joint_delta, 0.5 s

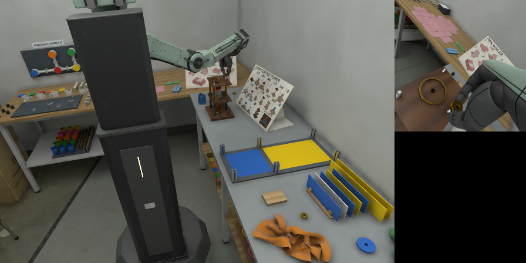R joints 65 53 51 37 -98 -77, 484 -561 285, 0 0 -100, 94 34 0, 12, tips 20 33 149, 21 75 150, 8 54 76, -13 52 67. Torso joints 726. Base. Camera -1051 -116 885, 83 -13 -54, -19 -98 -7

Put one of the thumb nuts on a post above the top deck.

R500496486498514489488t501513497i502488497m500500500r500500500 B500500500
